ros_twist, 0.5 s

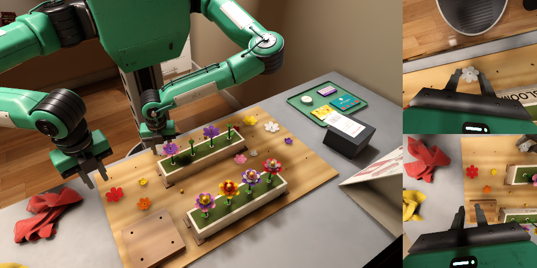R 549 -320 204, 0 0 -100, -15 99 0, 25. L 381 -105 24, -1 0 -100, 40 92 0, 46. Base. Camera 1005 -261 709, -64 32 -70, 49 87 -5

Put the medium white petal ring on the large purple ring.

right_twist: {linear: {x: 0.000, y: 0.000, z: 0.000}, angular: {x: 0.00, y: 0.00, z: 0.00}}
right_gripper: {position: 0.025}
left_twist: {linear: {x: -0.001, y: 0.001, z: 0.001}, angular: {x: -0.01, y: 0.00, z: 0.00}}
left_gripper: {position: 0.037}
cmd_vel: {linear: {x: 0.000, y: 0.000}, angular: {z: 0.000}}
